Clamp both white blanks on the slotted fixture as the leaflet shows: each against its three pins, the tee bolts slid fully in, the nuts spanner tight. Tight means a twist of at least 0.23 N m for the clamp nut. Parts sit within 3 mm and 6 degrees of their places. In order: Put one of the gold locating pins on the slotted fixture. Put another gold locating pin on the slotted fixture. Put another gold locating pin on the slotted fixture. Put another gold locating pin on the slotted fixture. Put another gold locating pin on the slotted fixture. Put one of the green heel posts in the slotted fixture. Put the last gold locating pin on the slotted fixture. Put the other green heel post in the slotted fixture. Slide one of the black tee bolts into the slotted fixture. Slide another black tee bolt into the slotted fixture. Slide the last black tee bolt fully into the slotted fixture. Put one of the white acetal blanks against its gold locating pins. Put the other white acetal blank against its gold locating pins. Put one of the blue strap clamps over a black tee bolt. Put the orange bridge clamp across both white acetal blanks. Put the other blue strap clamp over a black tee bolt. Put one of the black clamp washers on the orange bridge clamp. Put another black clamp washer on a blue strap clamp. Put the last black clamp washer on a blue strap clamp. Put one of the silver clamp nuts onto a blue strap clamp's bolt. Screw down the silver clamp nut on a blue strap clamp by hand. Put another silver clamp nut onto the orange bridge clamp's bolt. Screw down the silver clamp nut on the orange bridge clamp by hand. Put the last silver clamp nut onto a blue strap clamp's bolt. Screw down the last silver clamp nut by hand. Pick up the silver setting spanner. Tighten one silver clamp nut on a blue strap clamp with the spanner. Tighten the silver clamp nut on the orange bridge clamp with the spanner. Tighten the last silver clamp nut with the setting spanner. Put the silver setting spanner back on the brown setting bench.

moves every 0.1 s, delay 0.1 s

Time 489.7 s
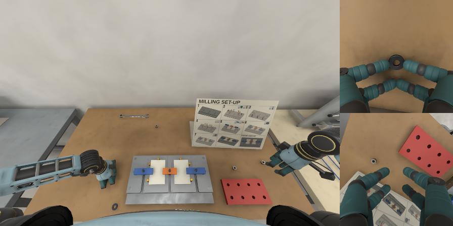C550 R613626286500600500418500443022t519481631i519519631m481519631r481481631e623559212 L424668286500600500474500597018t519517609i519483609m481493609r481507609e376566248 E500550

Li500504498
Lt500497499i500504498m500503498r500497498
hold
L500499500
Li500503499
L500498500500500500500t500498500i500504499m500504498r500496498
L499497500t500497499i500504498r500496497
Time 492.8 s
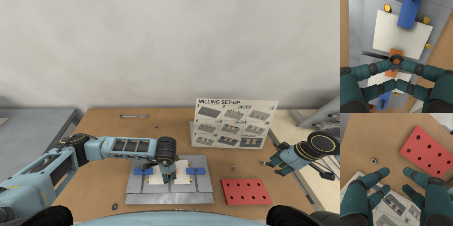C550 R613626286500600500418500443022t519481631i519519631m481519631r481481631e623559211 L497643286499600500474500597012t519514608i519486609m481494608r481505609e423592288 E500550

L509510499
L502508499
hold
L499502499
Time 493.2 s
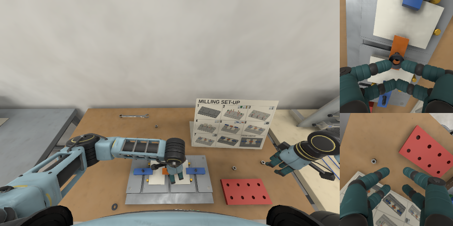C550 R613626286500600500418500443022t519481631i519519631m481519631r481481631e623559211 L505645286500600500475500597012t519514608i519486609m481494608r481505609e428593289 E500550

Li500507495m500506496
hold
hold
L499500500
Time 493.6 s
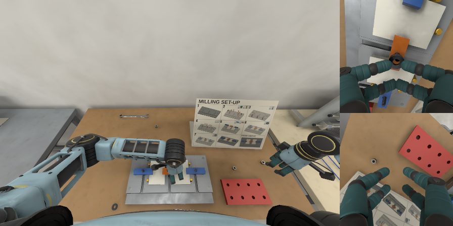C550 R613626286500600500418500443022t519481631i519519631m481519631r481481631e623559211 L505646286500600500475500597012t519514608i519486608m481494608r481505609e428593288 E500550

L499500501
hold
hold
L499500500
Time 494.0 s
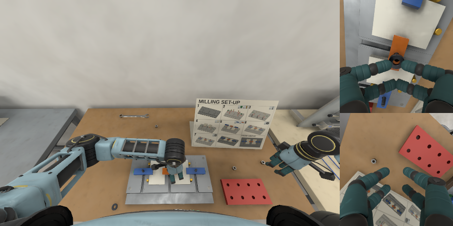C550 R613626286500600500418500443022t519481631i519519631m481519631r481481631e623559211 L505646287500600500474500597012t519514608i519486608m481494608r481505609e428593288 E500550

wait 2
L499501499
L499503499
L499505499
L499507498
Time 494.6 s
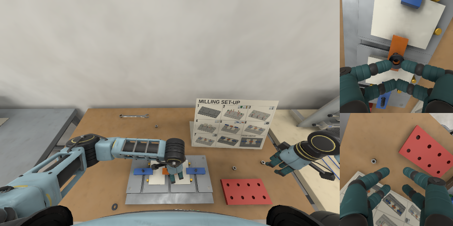C550 R613626286500600500418500443022t519481631i519519631m481519631r481481631e623559211 L505646287500600500474500597012t519514608i519486608m481494608r481505609e428593288 E500550

L499510498
L499513498
L499513499
L499509499
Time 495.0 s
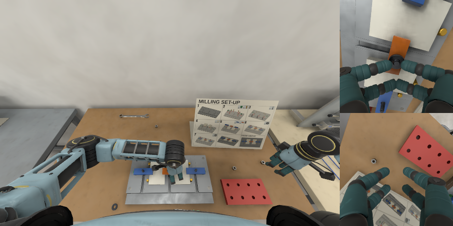C550 R613626286500600500418500443022t519481631i519519631m481519631r481481631e623559211 L505649287500600500475500597012t519514608i519486608m481494608r481505609e428594288 E500550

L499505499
hold
hold
hold
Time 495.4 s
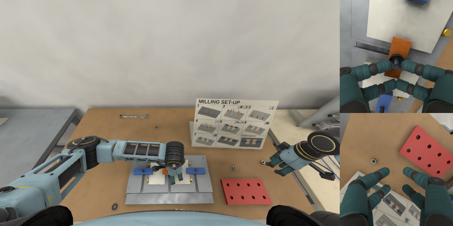C550 R613626286500600500418500443022t519481631i519519631m481519631r481481631e623559211 L505652287500600500475500597012t519514608i519486608m481494608r481505609e428595287 E500550

R499488499 Lt500497498i500505497m500504497r500496497
R499476499 Lt500499499i500502499m500502499r500499499
R499459499 Lt500501500i500499500m500499500r500501500
R499446499e499504499 Lt500503500i500497500m500497500r500503500
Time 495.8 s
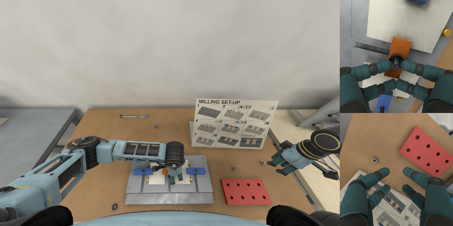C550 R613624286500600500418500443022t519481631i519519631m481519631r481481631e623559211 L505652287500600500475500597012t519514608i519486608m481494608r481506609e428595287 E500550

R499434499e501504503 Lt500506500i500494500m500495500r500505500
R499427499e503499509 Lt500510501i500490501m500483500r500517500
R499430498e505489511 Lt500507501
R498437498e506482511
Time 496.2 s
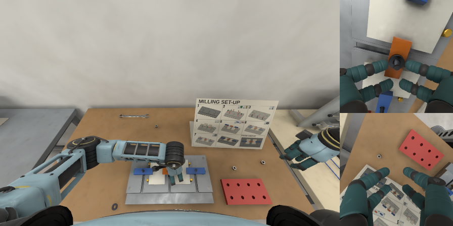C550 R613606287500600500418500443022t519481631i519519631m481519631r481481631e623560211 L505652287500600500475500597023t519520609i519481608m481488609r481512609e428595287 E500550

R498452498e505479510
R498465499e504482508 Lt500501500m500498500
R498479500 Lr500501500
hold
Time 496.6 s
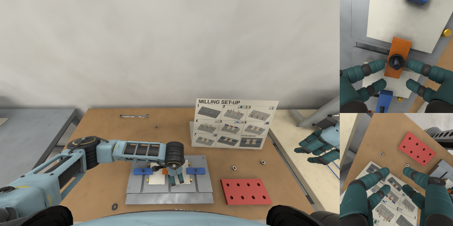C550 R613588286500600500418500443022t519481631i519519631m481519631r481481631e624555213 L505652287500600500475500597033t519524609i519476609m481476609r481524609e428595287 E500550

hold
R499498499 L499498499
L499489499
L499479499
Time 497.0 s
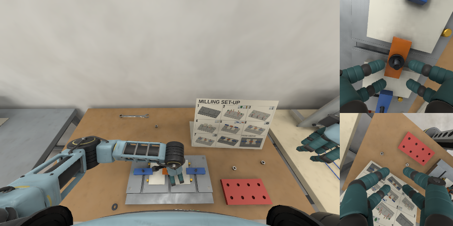C550 R613586286500600500418500443022t519481631i519519631m481519631r481481631e624553214 L505651287500600500475500597033t519525609i519476609m481476609r481524609e428595287 E500550

L499473499
L499474500
L499482499
hold
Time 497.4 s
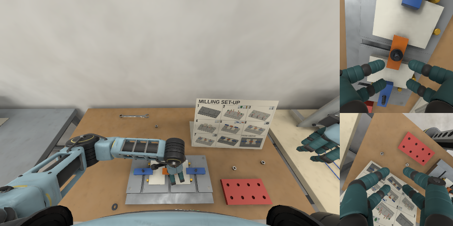C550 R613586286500600500418500443022t519481631i519519631m481519631r481481631e624553214 L505644287500600500474500597033t519525609i519476609m481476609r481524609e428593289 E500550

hold
hold
L499499499
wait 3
R498499498
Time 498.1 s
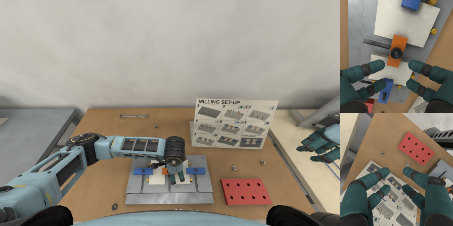C550 R613586286500600500418500443022t519481631i519519631m481519631r481481631e624553214 L505642287500600500475500597033t519525609i519476609m481476609r481524609e428592289 E500550

hold
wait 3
B499497506
B498492516
B497487528
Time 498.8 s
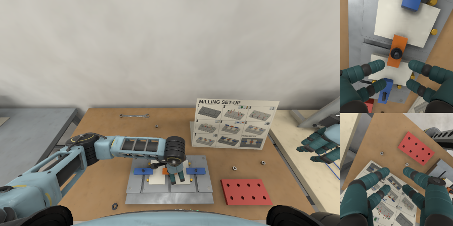C550 R613586286500600500418500443022t519481631i519519631m481519631r481481631e624553213 L505642287500600500475500597033t519525609i519476609m481476609r481524609e429592290 E500550

B496481539
B495476550
B494471559
B493468567
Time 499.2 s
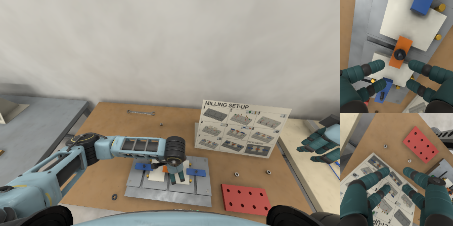C550 R613586286500600500418500443022t519481631i519519631m481519631r481481631e623553212 L505642287500600500475500597033t519525609i519476609m481476609r481524609e429592291 E500550

R499499499 B493465574
B493462579
B492460582
B492460583
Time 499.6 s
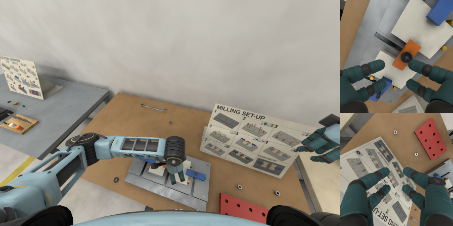C549 R613586286500600500418500443022t519481631i519519631m481519631r481481631e625553215 L505642287500600500475500597033t519525609i519476609m481476609r481524609e429592289 E500550

B493460583
B493461581
B493463577
B493466571
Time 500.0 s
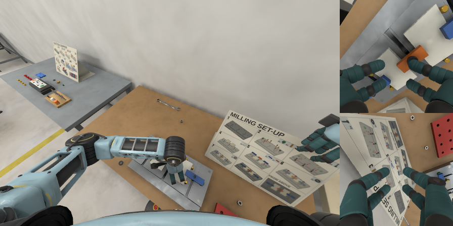C550 R612586286500600500418500443022t519481631i519519631m481519631r481481631e622553212 L505642287500600500475500597033t519525609i519476609m481476609r481524609e428592292 E500550

B494469564
B494474555
B495479545
B496484534
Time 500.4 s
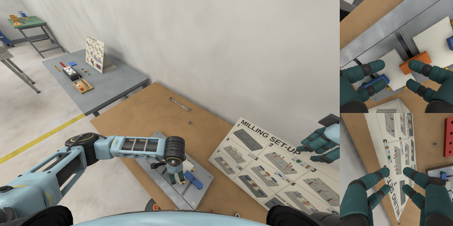C550 R612586286500600500418500443022t519481631i519519631m481519631r481481631e623553213 L504642287500600500475500597033t519525609i519476609m481476609r481524609e428592291 E500550

B498489523
B499494511
hold
hold
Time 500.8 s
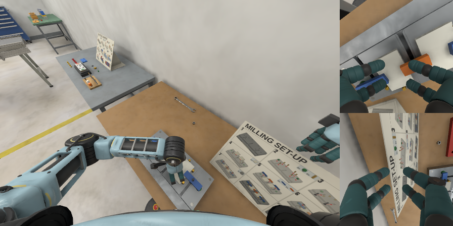C550 R612586286500600500418500443022t519481631i519519631m481519631r481481631e624553214 L504642287500600500475500597033t519525609i519476609m481476609r481524609e427592289 E500550

hold
L491500502500509500500
L483500507500520500500
L469500514500536500500
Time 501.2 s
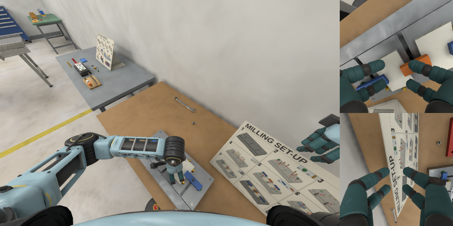C550 R612586286500600500418500443022t519481631i519519631m481519631r481481631e624553214 L504642287500600500476500597033t519525609i519476609m481476609r481524609e428592289 E500550

L457499519500549500500
L446499523500561500500
L439499526500568500500
L436500528500573500500
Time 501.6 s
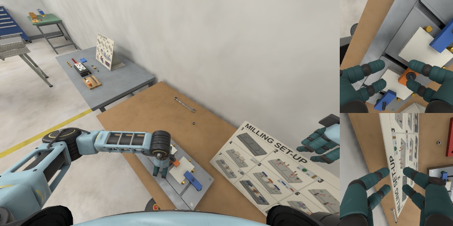C550 R612586286500600500418500443022t519481631i519519631m481519631r481481631e624553214 L491642293500600500530500595033t519525609i519476609m481476609r481524609e416585290 E500550

L435499529500575501500
L435499529500576501500
L434499529500576501500
L434501529500576500500
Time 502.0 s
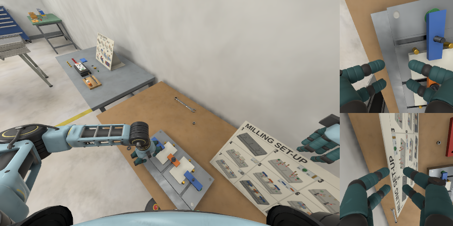C550 R613586286500600500418500443022t519481631i519519631m481519631r481481631e624553214 L474643301500600500584500554033t519525609i519476609m481476609r481524609e400574286 E500550

L434504529500577500500
L435509529501577500500
L437515528501577500500
L442524526501575500500e486490484
